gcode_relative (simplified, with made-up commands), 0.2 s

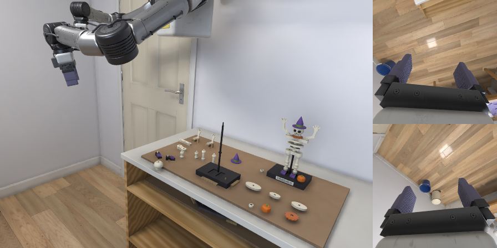R 448 -304 1321, 0 0 -100, 0 100 0, 94. L 477 122 1202, -20 -2 -98, -3 100 -1, 93. Base. Camera 385 1177 1366, -33 -89 -32, -94 33 5

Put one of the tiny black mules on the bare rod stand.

T2 G91 G1 X-34.2 Y-3.9 Z-30.8 A-0.1 B3.9 C0.5 S58.8
